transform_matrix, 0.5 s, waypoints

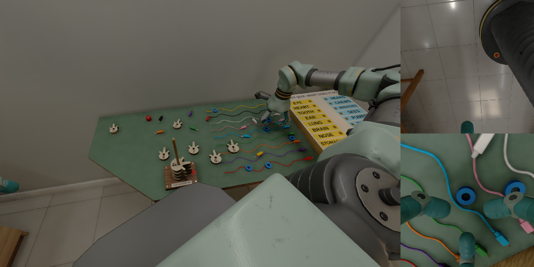R 337 -606 52, 0 0 -100, -9 -100 0, 38, tips 0 -27 133, 23 13 133, -23 13 133. L 348 240 339, 0 0 -100, 0 -100 0, 142, tips 0 82 147, 71 -41 147, -71 -41 147. Base. Head -34 50. Camera 88 -45 599, 53 -36 -77, -56 -83 0
right matrix: 0.996 -0.086 -0.001 0.337 -0.086 -0.996 0.003 -0.606 -0.001 -0.003 -1.000 0.052; gripper: 0.038; thumb: 0.000 -0.027 0.133; index: 0.023 0.013 0.133; middle: -0.023 0.013 0.133
left matrix: 1.000 0.001 0.000 0.348 0.001 -1.000 0.000 0.240 0.000 0.000 -1.000 0.339; gripper: 0.142; thumb: 0.000 0.082 0.147; index: 0.071 -0.041 0.147; middle: -0.071 -0.041 0.147
base: 0.000 0.000 0.000
head: -0.599 0.877

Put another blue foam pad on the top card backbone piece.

right matrix: 0.997 -0.077 -0.002 0.336 -0.077 -0.997 0.004 -0.605 -0.002 -0.004 -1.000 0.000; thumb: 0.000 -0.026 0.133; index: 0.024 0.013 0.133; middle: -0.024 0.013 0.133
left matrix: 1.000 0.001 0.000 0.348 0.001 -1.000 0.000 0.239 0.000 0.000 -1.000 0.340
